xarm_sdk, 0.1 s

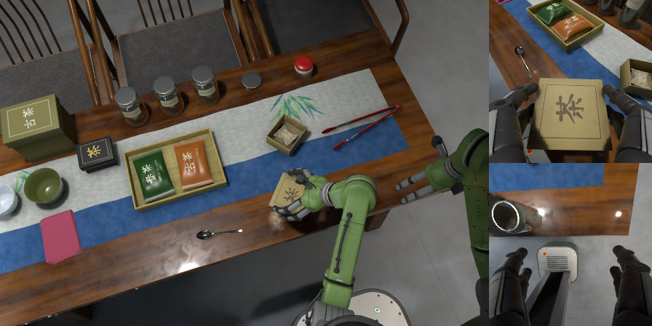R 385 -208 187, 8 8 -99, 0 -100 -8, 126, tips 18 -74 147, 18 74 147, -18 74 147, -18 -74 147. L 503 129 107, 45 51 -73, 76 -65 0, 97, tips 18 56 147, 18 -57 147, -18 -61 146, -18 61 146. Camera 139 300 1275, 39 -6 -92, -29 -96 -6
right.set_servo_cartesian([385.3, -208.0, 186.7, -175.6, -4.6, -0.1])
right.set_gripper_position(850)
right.move_thumb(18.4, -73.8, 146.7)
right.move_index(18.4, 73.7, 146.7)
right.move_middle(-18.4, 73.7, 146.7)
right.move_ring(-18.4, -73.7, 146.7)
left.set_servo_cartesian([503.4, 128.5, 107.4, 179.9, -42.7, 49.2])
left.set_gripper_position(654)
left.move_thumb(18.4, 56.4, 146.8)
left.move_index(18.4, -56.7, 146.6)
left.move_middle(-18.4, -60.6, 145.8)
left.move_ring(-18.4, 61.2, 146.0)

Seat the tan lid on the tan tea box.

right.set_servo_cartesian([385.9, -208.3, 186.4, -175.5, -4.6, -0.1])
left.set_servo_cartesian([537.9, 99.5, 134.4, 179.9, -42.7, 46.1])
left.set_gripper_position(662)
left.move_thumb(18.4, 56.5, 146.7)
left.move_index(18.4, -57.2, 146.5)
left.move_middle(-18.4, -52.1, 146.8)
left.move_ring(-18.4, 53.6, 147.0)
